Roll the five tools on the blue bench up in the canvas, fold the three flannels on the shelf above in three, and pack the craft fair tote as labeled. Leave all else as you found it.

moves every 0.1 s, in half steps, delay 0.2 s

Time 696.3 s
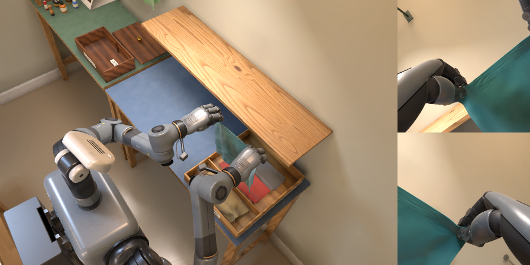C555 R560746395556567548551426544000t517541624i524551625m506550625r487547621e517799302 L527750433560567543445574462000t517439618i526430624m506430624r486434621e426789447

R501530492 L501530492e485510494
R502518496 L500516497
L502506499499500498500
hold
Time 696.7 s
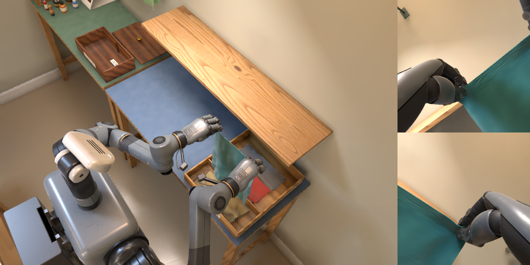C555 R560756392556567549551426544000t517541624i524551625m506550625r487547621e510803294 L527761430560567543445574462000t517439618i526430624m506430624r486434621e421792445

hold
hold
hold
hold
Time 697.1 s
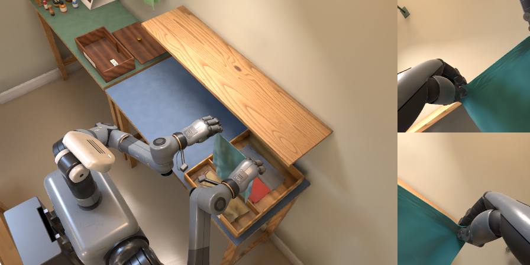C555 R560757392556568548551426544000t517541624i524551625m506550625r487547621e509803293 L528762430561567543445574461000t517439618i526430624m506430624r486434621e421792445

hold
hold
hold
hold
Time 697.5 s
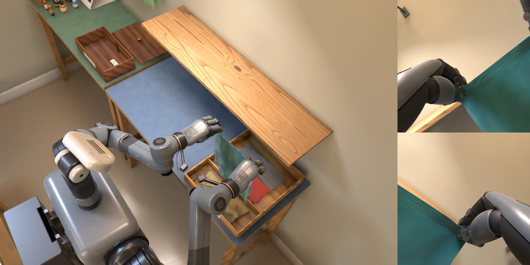C555 R560757392556568548551426544000t517541624i524551625m506550625r487547621e509803293 L528761430561567543445574461000t517439618i526430624m506430624r486434621e421792445

hold
hold
hold
hold
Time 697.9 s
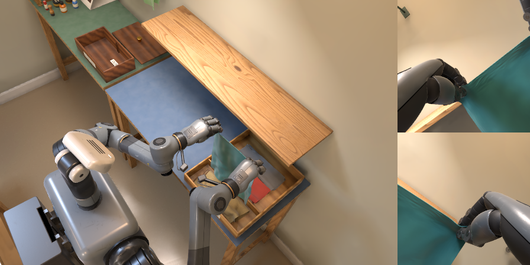C555 R560757392556568548551426544000t517541624i524551625m506550625r487547621e509803293 L528761430561567543445574461000t517439618i526430624m506430624r486434621e421792445

hold
hold
hold
hold
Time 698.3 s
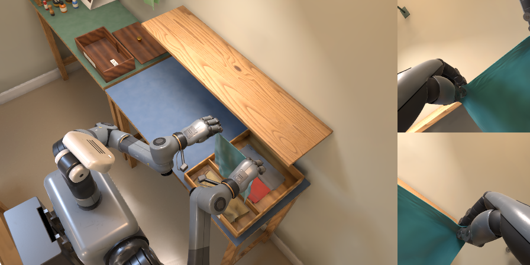C555 R560757392556568548551426544000t517541624i524551625m506550625r487547621e509803293 L528761430561567543445574461000t517439618i526430624m506430624r486434621e421792445

hold
hold
hold
hold
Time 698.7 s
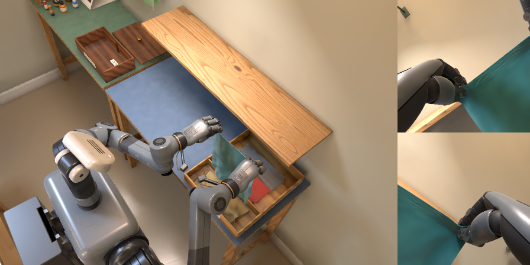C555 R560757392556568548551426544000t517541624i524551625m506550625r487547621e509803293 L528761430561567543445574461000t517439618i526430624m506430624r486434621e421792445

hold
hold
hold
hold
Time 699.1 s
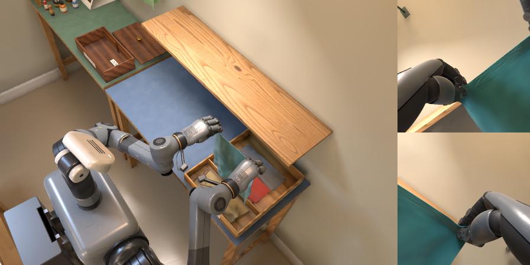C555 R560757392556568548551426544000t517541624i524551625m506550625r487547621e509803293 L528761430561567543445574461000t517439618i526430624m506430624r486434621e421792445

R497508500500502497500 L497506500
R497516500 L496514498
R494526499502504499500 L496524498502498499500
R494532499502506499500 L496530498
